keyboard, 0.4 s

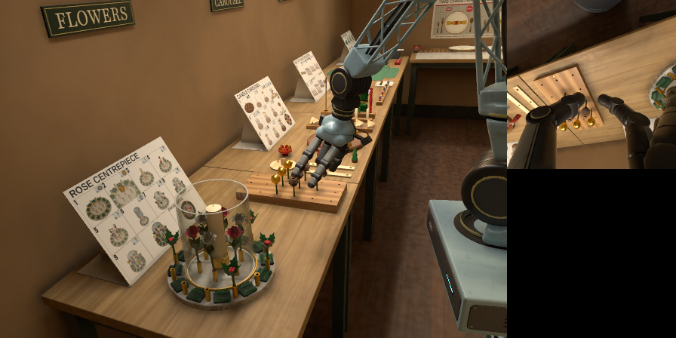R 191 504 1092, -17 97 17, -71 -1 -70, 22, tips 0 -23 176, 30 125 157, 0 22 178, -30 125 157. Camera 692, -3 41 91, 100 7 0

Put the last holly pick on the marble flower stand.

> d19 f15 w85 i1 q5 j1
